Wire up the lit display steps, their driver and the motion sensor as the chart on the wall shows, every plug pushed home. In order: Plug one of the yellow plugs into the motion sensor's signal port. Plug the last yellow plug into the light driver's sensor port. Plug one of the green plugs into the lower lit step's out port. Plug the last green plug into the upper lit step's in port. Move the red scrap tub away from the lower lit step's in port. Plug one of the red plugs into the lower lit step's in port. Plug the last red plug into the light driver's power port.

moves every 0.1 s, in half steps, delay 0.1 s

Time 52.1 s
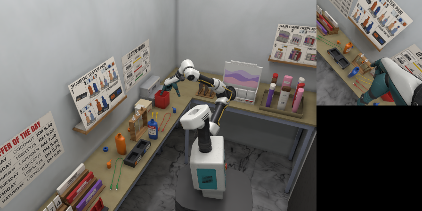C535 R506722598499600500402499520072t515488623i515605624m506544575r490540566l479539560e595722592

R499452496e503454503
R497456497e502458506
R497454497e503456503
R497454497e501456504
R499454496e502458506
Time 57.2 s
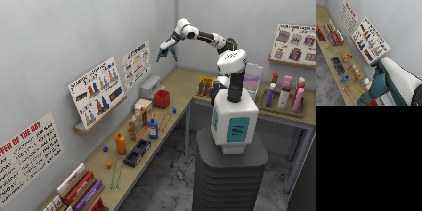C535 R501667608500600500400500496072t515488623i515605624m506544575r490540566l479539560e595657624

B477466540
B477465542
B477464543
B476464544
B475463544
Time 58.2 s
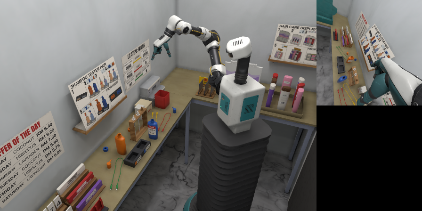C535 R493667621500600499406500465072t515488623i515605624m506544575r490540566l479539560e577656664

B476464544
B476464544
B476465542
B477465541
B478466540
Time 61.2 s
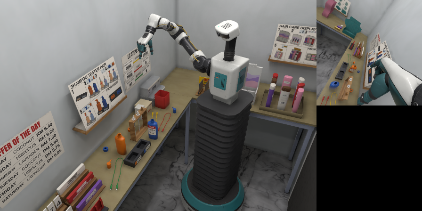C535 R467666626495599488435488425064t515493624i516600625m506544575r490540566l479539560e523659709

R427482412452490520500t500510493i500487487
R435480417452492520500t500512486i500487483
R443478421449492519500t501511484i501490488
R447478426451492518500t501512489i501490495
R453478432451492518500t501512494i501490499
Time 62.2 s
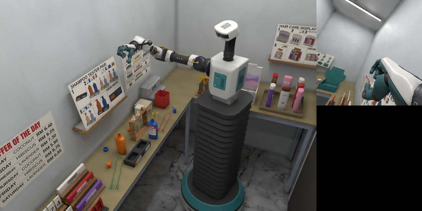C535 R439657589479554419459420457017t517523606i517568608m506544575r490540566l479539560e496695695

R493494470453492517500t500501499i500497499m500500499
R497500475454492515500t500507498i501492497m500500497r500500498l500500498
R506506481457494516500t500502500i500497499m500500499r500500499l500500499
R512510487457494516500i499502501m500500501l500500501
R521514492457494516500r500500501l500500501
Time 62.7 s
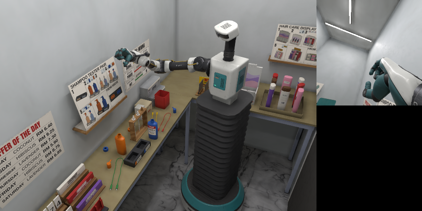C535 R437655582479516403473404490010t517528605i518562606m506544572r490540565l479539559e493717683

R526518495461492517500
R528518496471492513500i500501500e515544482
R523514500478496510500e512514508
R520508503484498508500e508512505
R518510504485498506500e511526489
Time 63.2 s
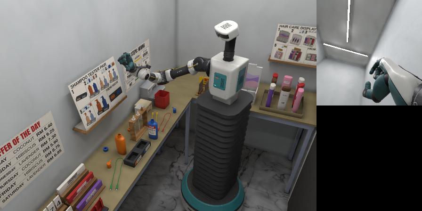C535 R442659581485485402484403517013t517527606i517567608m506544574r490540566l478539560e495733674

R522510501484498508500
R532520501478496510500
R546532502471494515500
R559540504468494518500
R565544503467494521500
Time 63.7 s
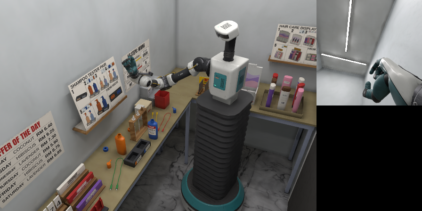C535 R449663582489467406491406534013t517527606i517567608m506544574r490540566l478539560e500744668

R572548505468492523500
R579552505472492523500
R595550507497490537500
R609548511522488554500
R617556510543482563500
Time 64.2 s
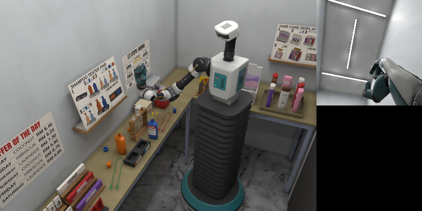C535 R467675584502447416507416553013t517527606i517567608m506544574r490540566l478539560e512759658

R614570507551478562500
R606588503556476558500
R595596503556476552500
R563568502540482534500
R528530500519490516500
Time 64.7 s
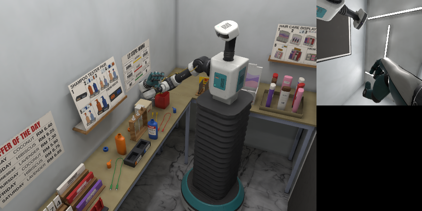C535 R495696586534493406545414523013t517527606i517567608m506544574r490540566l478539560e509748680

hold
hold
hold
hold
hold
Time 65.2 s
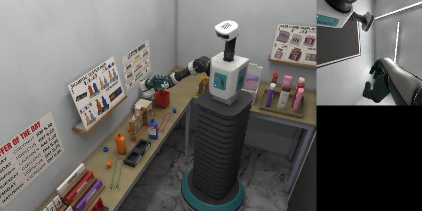C535 R498701587538503408550415518013t517527606i517567608m506544574r490540566l478539560e509746683

R505494496
hold
hold
hold
R523538504521492516500
R545580513541484530500
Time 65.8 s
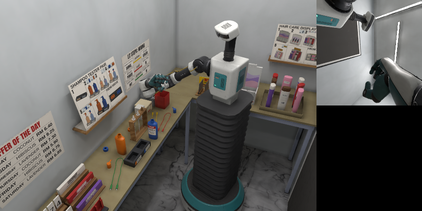C535 R499700586538503408550415518013t517527606i517567608m506544574r490540566l478539560e508746682

R550606526552478536500
R544608533553478534500
R534608541555478533500
R528608545554480531500
R516606554554480531500
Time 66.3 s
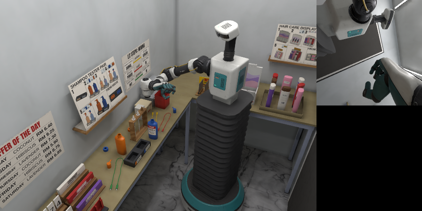C535 R509726594545548425570429496013t517527606i517567608m506544574r490540566l478539560e507734692

R507602559552480530500
R499598566551482528500
R495596572550484526500
R486590578548484527500
R481586580547484527500
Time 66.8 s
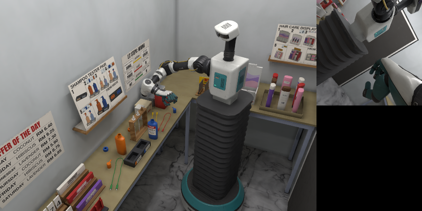C535 R510754611537585461587454483013t517527606i517567608m506544574r490540566l478539560e505723698

R474582584546484526500
R468580587543486524500
R463576589540488521500
R461574589536488521500
R461574589532488518500
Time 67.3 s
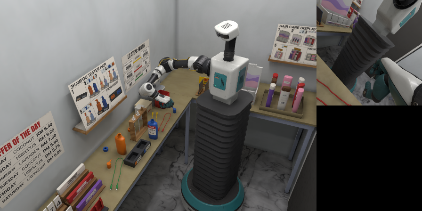C535 R501776635519598500597481482013t517527606i517567608m506544574r490540566l478539560e504718700

R460574587528488517500
R462574582523490515500
R468572574517490511500
R478564562509492507500
R486556548504494505500
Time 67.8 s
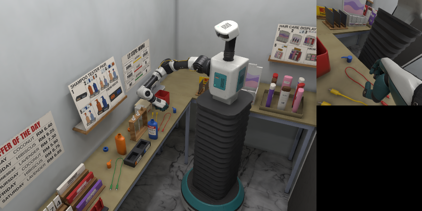C535 R491796657505597522599497489013t517527606i517567608m506544574r490540566l478539560e508723701

R490546536503494503500
R494536524
R498518511501498502500
hold
hold
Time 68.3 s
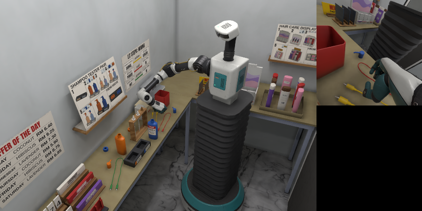C535 R488807666502597525600500493013t517527606i517567608m506544574r490540566l478539560e511729701

hold
R502504516t500494500i499506500
R502510535t498486506i498517508
R504512545500502500500t498482514i497524517
R506510538t500479517i499517515
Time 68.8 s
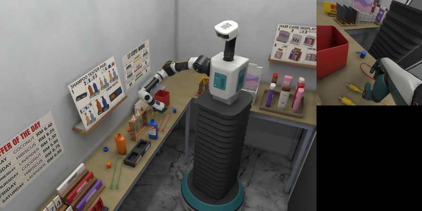C535 R488808670502597525600500493022t517521608i516574610m506544574r490540566l478539560e511727702

R504516522t500486511
R503520507t501494504i500502502
R501522497t499498501
R503516497t500499500i500502500
R511510496t499499500
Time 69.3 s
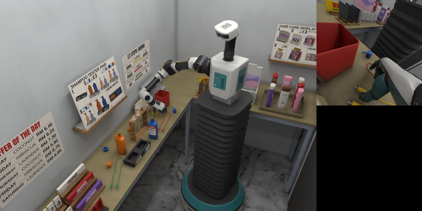C535 R488813675502597525600500492052t516501624i515593626m506544574r490540566l478539560e512727703

R520502497
R528498496
R530496495
R530498495
R526496497
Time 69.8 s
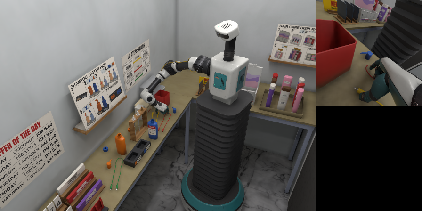C535 R493815675502597525600500492053t515500624i515594625m506544574r490540566l478539560e513727704

R516494496
R506492498
R499482498
R497470499
R499474498
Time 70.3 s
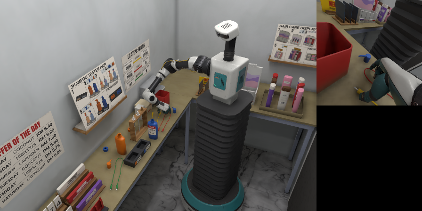C535 R496814675502597525600500492053t515500624i515594625m506544574r490540566l478539560e513723706

hold
R501496497
hold
hold
R481488484t500506497i500492493
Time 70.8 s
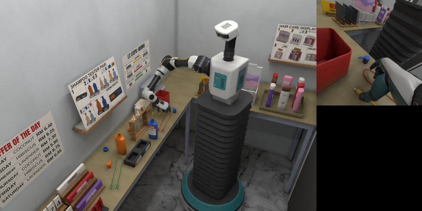C535 R496811675502597525600500492053t515500624i515594625m506544574r490540566l478539560e510718706

R463480469t500510491i500488487
R456478463t501513484i501487483
R465482470t501510486i502490489
R480488482t501511491i502490495
Rt501511496i501490499
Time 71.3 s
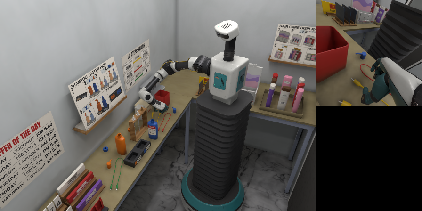C535 R489807669502597524600500492031t516515610i516577609m506544574r490540566l478539560e511726702

Rt500507498i500495499
Rt500502499i500496500
hold
hold
Rt501503500
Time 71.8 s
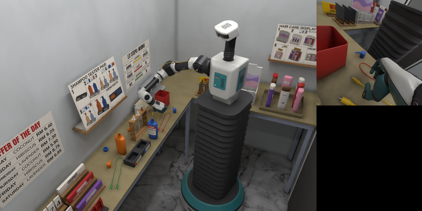C535 R488807668502597525600500492017t517524606i517568608m506544574r490540566l478539560e510727702

R499498498t500501500i500498499
Rt500507498i501492497m500500498r500501498l501500498
Rt500501499i500498499m500499500r500501500l501500500
Rt501501501i500502501m500500501r500500501
Rt500499501r500500501l500500501
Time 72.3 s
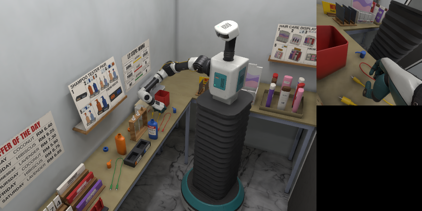C535 R487807668502597525600500492010t517528605i518563606m506543573r490541565l479539559e511727701

hold
R500504506500506500500
R499518522500518500500
R502528533500524500500
R502534533500524500500
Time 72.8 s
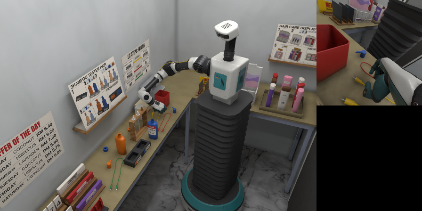C535 R487810671504597524599500485013t517527606i518567608m506544575r490540566l479539560e511727702

R501534525500518500500
R502530510
R500524500
R502518495
R501514497
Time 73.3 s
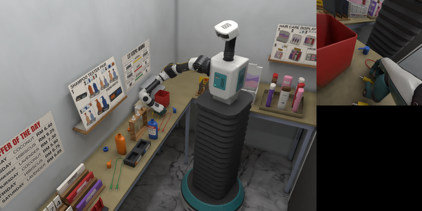C535 R487818675507597524597500474013t517527606i518567608m506544575r490540566l479539560e514732702

R501510497
R499506498
hold
hold
hold
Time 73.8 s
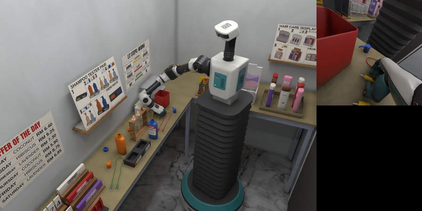C535 R487821675506597524597500475013t517527606i518567608m506544575r490540566l479539560e515736700

R502498499
R502500499
hold
R501498497
R501498497
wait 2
R501500497
R501502497
Ri499501500
Rt500499501
hold
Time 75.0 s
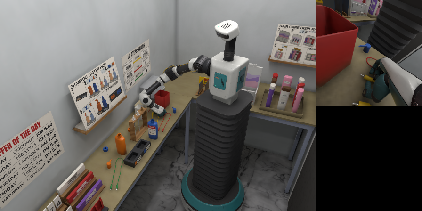C535 R487821675506597524597500475013t517527606i517567607m506544575r490540566l479539560e515736700

hold
R502500499t500504501i500496501
R502498499
Ri501495500
Rt500503500i501495500
Ri501495500
Rt499498500i500495500
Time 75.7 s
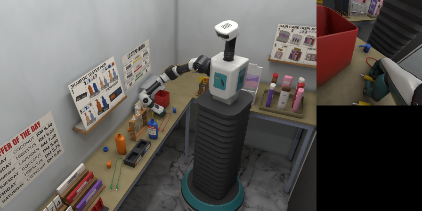C535 R487821675506597524597500475007t518531606i518562608m506544575r490540566l479539560e515736700

Ri500495500
Ri500495500
Rt500498500i501495500
Ri501495500
Rt500502500i500498499m500500499
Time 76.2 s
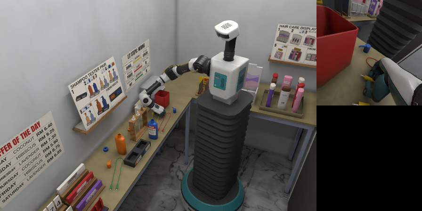C535 R488821675506597524597500475005t517529606i519555608m506544574r490540566l479539560e515736700

Rt501507498i501496497m500500497r500500498l500500498
Rt501510497i501494495r500500497l501500497
R501494497t501513494i502489492m500500497r500500497
R501486497t501513493i503486490m500500497r500500497l501501497
R501476497501498502500m500500497r500500497
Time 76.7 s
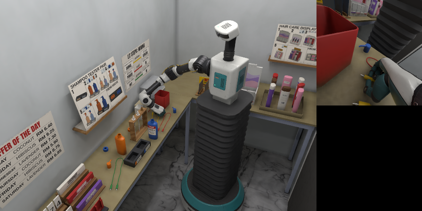C535 R487821675506597524597500475000t518534606i519554607m506544571r490540563l479539557e515736700

R500466496501494502500t501507496i502489494m500500497r500500497l500500498
R497466491500486504500t500503497i502492495m500500497r500500497l500500498
R490472485501472508500i502492495m500500497l500500498
R486482480500460511500m500500497r500501497l500501498
R484486474499450513500
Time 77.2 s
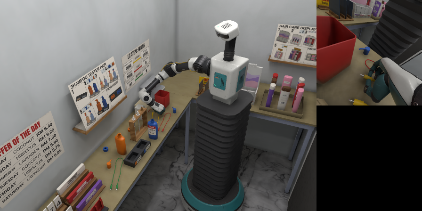C535 R486815674501597524599503485000t518534606i521555608m506544567r490540559l479540554e513730702

R481488471497446516500m500501497l500501498
R480490469496444517500r499501499
R478492470493442515500l500501499
R477494468493444515500t500504497i500490494r500501499
R475494469490444514500i500491494r500501499
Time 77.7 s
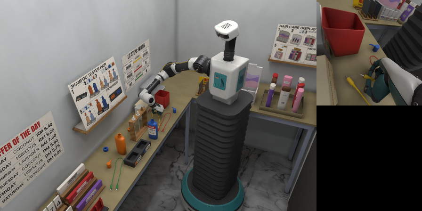C535 R481813667478596516594516530001t518534606i521555608m506545563r490542557l478541551e511730701

R476496470490442514500
R478498474490444512500
R478498474487444511500
R481500477488448509500i502491495
R482500481490456508500
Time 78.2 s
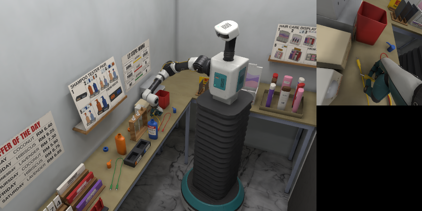C535 R474813659465593492566531568001t518534606i519555608m506545563r490542556l478542551e510727702

R486502484491464505500
R489502487493472503500
R495502491494480502500
R498498494
hold
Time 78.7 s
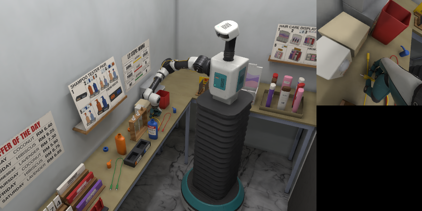C535 R470814655466591475542539582001t518534606i520555608m506545563r490542556l478542551e509722703

hold
hold
R478498510500504500500
R457498522499506498500
R453498524499506498500
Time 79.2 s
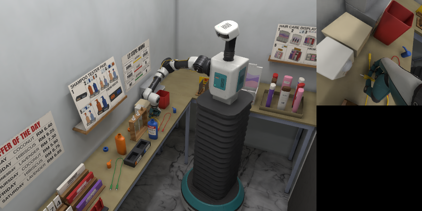C535 R468814656466590475542539582001t518534606i520555608m506545563r490542556l478542551e509721703

R464498518500504500500
R478498510
R487498505
R493496503
R494496502
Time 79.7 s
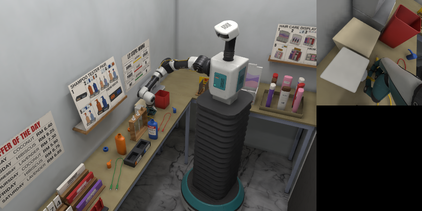C535 R460814660466591475544539581001t518534606i520555608m506545563r490542556l478542551e508721702

R493496503
R493498503
R494498502
R496498500t501505496i501490493
Rt501507495i501488492
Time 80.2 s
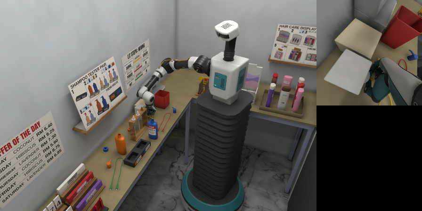C535 R459814661465590475545539581000t518534606i520555608m506545563r490542556l478542551e508721702

Rt501509494i502486491
Rt501511493i503485490
R496496501500504500500t501514491i503483487
R492494501499506498500
R490494502499508496500
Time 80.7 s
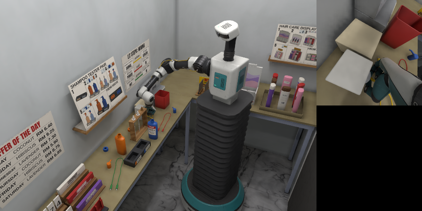C535 R458814661465590475546539580000t517535606i519555608m506545563r490542556l478542551e508722702

R488492502499510496500
R486492503499508498500
R485496501499506498500
R485498501i503483488
R486500503
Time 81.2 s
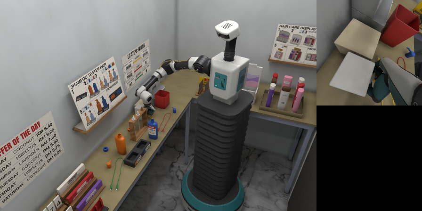C535 R457813661467591476552539576000t516535605i519555608m506545563r490542556l478542551e508724701

R488500507
R488500509
R492498507
R494494507t504513492i503482487
hold
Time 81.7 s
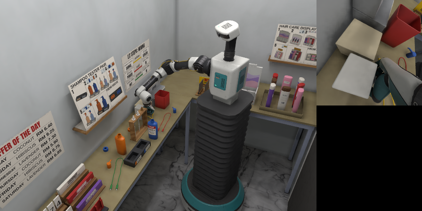C535 R456814662466591476552539576000t515535605i519555608m506545563r490542556l478542551e508724701

R493494503
hold
hold
R496496500
R499498498
R503498497503494503500
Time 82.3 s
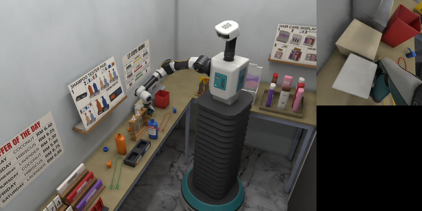C535 R456814662466591476552539576000t515535605i519555608m506545563r490542556l478542551e508724701

R507498497503490503500
R507498497501492504500
Rt503512493i503484489
R506498498500498500500t503512492
Rt502514491i503483488
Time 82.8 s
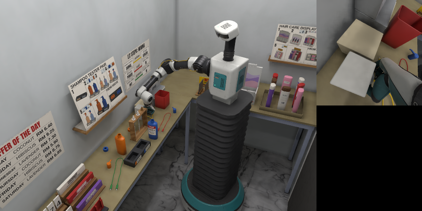C535 R457814661465590476547539579000t518535606i519555608m506545563r490542556l478542551e508722702

hold
R504498499t501507496i502491495
R499498498t499500500i500499500
R497498499t500498500i500502500
R496498500t500495500i499503500
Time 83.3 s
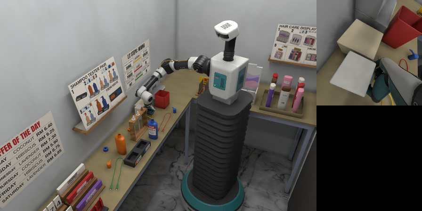C535 R457814661466591475547539579000t518534606i521555608m506545563r490542556l478542551e508723701

R502494499t500490500i499511499m500499503r500499502l500499501
R511484500t499490500i498513499m500499507r500497503l500499503
R521474492t500497501i498508500m500498507r500498506l500499503
R530468476m500500506r500499504l501498506
R528472472t500503500i499499500m500500505r500500503
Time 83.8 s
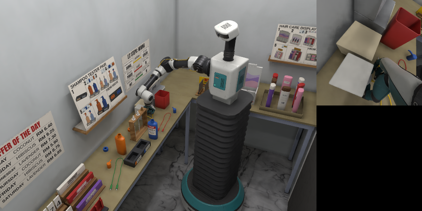C535 R458812661466591475547539579017t517524606i518568607m506543569r490540559l478541553e506718702

R517484483r500500502l500500503
Rr500500502l500500502
R502498499r500500502
Rr500500502
R504496499502504499500m500500501r500500502
